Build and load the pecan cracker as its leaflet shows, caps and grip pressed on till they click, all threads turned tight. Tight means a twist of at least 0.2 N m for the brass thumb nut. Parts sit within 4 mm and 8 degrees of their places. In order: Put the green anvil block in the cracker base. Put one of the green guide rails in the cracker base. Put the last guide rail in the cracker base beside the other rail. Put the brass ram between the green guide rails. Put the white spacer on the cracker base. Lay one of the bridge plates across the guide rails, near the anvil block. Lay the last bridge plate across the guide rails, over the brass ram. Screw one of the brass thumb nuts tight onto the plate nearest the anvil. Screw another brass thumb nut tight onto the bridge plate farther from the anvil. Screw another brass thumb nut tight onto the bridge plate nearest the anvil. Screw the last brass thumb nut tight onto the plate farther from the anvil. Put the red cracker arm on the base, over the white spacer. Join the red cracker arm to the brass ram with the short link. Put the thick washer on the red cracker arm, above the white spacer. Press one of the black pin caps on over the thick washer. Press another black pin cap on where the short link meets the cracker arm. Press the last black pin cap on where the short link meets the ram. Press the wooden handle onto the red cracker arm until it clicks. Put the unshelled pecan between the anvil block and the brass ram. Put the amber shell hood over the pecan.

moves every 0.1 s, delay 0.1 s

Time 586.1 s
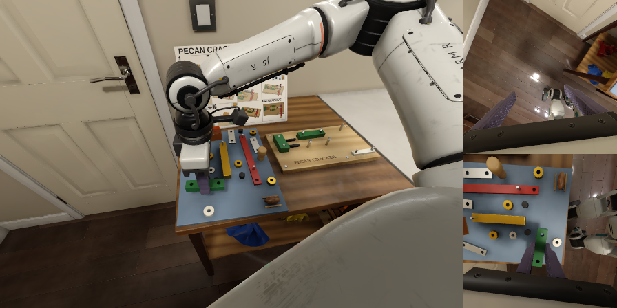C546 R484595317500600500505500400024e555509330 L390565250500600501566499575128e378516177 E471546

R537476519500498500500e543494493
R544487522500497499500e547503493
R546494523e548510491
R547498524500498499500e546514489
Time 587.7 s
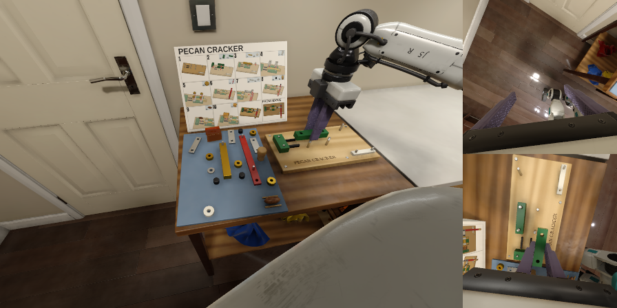C546 R564586357499600499517499401024e616531305 L390565250500600501566499575128e378516177 E471546

R530504516
R519507511
R509508506
R503508502
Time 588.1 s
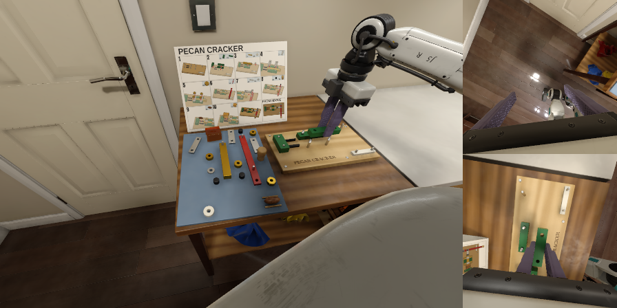C546 R576589363500600500518500402024e618534302 L390565250500600501566499575128e378516177 E471546

R500506500
R499504500
hold
R500500500
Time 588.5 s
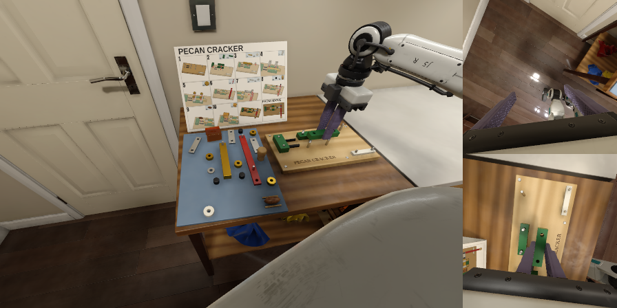C546 R576592363500600500518500402024e619534302 L390565250500600501566499575128e378516177 E471546

hold
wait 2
R499502500
R499506500
R500508500
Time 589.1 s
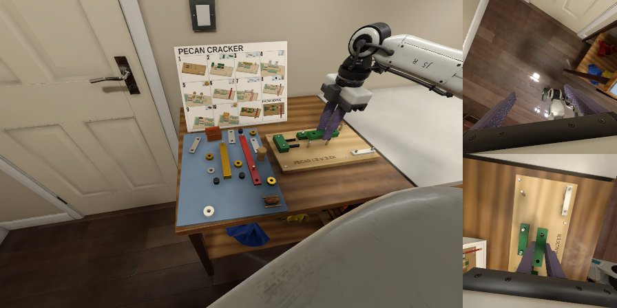C546 R576593363500600500518500402024e619534302 L390565250500600501566499575128e378516177 E471546

R500508500
R500507499
R500506500
R499505500
